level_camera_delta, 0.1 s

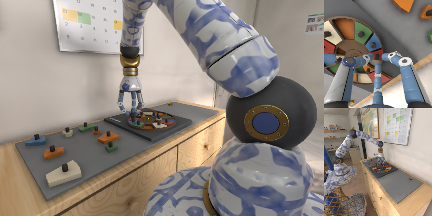R -122 199 655, 0 100 0, -85 0 53, 22, tips 0 -19 146, 16 9 147, -16 9 147. Base. Camera 266, 0 27 96, 100 -2 0

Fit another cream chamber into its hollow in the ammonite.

R477487488500508500502t500499500i501500500m499500500 B500500500
